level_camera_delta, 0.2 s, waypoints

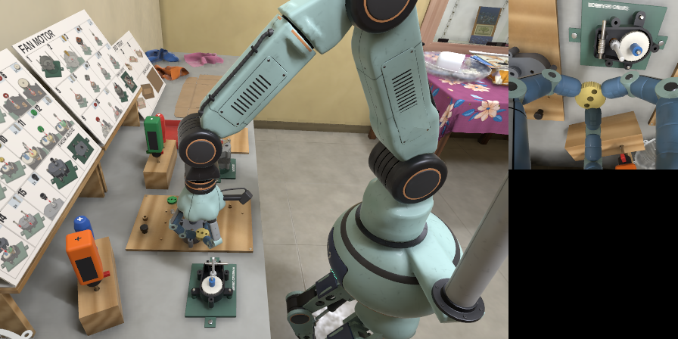R -73 544 467, 0 100 0, -39 0 -92, 24, tips 0 -22 132, 15 9 132, -18 10 132. Base. Camera 671, 5 60 80, 100 -8 0

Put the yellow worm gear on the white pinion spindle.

R510500487499482499485t500503498i497498498m505497498
